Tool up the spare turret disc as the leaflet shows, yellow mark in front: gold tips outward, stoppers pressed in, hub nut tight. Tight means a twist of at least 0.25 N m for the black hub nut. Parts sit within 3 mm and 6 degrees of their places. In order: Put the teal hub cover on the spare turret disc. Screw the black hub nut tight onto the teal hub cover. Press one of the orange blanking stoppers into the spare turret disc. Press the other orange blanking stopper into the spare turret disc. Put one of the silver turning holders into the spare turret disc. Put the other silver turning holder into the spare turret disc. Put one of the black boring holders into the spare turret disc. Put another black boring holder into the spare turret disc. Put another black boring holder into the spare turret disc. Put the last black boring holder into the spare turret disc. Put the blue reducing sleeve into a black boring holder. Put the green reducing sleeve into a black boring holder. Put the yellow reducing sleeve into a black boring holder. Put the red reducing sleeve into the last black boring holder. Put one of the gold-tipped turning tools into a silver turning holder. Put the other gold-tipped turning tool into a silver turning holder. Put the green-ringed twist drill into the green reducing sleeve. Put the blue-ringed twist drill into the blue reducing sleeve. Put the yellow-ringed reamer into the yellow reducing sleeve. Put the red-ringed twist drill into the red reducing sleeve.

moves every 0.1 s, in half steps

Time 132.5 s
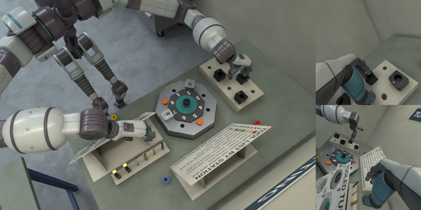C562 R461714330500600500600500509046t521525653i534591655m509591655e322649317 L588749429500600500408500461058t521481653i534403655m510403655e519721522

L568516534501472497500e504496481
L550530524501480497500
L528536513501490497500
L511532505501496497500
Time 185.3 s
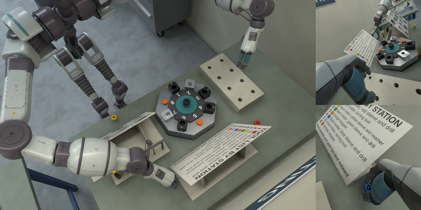C562 R486775298499600500587501451027t522534654i534582655m509581655e358673316 L588729439500600500525500597058t521481653i534403655m509403654e524689544

Ri500495500m500499499
Ri500495500
Ri500499500m500498499
R500500500t500505499i500499499m500496499
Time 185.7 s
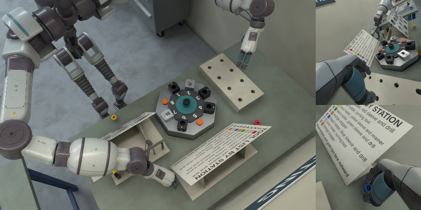C562 R486775298500600500587500451027t522532653i534578655m509580654e358673316 L588729439500600500525500597058t521481653i534403655m509403654e524689544

Rt500508499i499498499m500495499
R500498500
R500484500
R500464500i500497499
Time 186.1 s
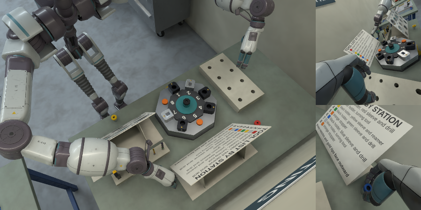C562 R486774298499600500587501451025t522534653i533578655m509579655e358673316 L588729439500600500525500597058t521481653i534403655m509403654e524689544

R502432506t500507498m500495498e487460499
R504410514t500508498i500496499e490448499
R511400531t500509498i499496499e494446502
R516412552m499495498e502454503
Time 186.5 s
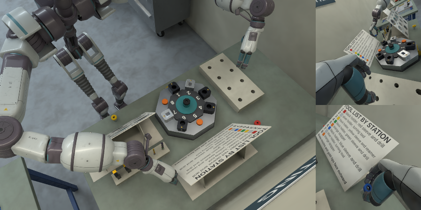C562 R487757301500600500587500451024t522534653i534578654m509579654e355664316 L588729439500600500525500597058t521481653i534403655m509403654e524689544

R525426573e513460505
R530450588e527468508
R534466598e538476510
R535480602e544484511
